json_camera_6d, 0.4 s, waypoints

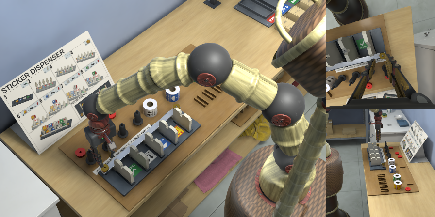R -204 168 1609, -1 62 79, -82 45 -36, 34. Base. Camera 1492, -1 -62 -79
{"arm": {"position": [-0.204, 0.168, 1.609], "rotation": [0.574, 0.645, -0.504, -0.819, 0.448, -0.359], "gripper": 0.034}, "base": [0.000, 0.000, 0.000]}

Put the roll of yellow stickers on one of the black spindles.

{"arm": {"position": [-0.104, 0.058, 1.682], "rotation": [0.303, 0.751, -0.587, -0.953, 0.239, -0.186], "gripper": 0.072}, "base": [0.000, 0.000, 0.000]}
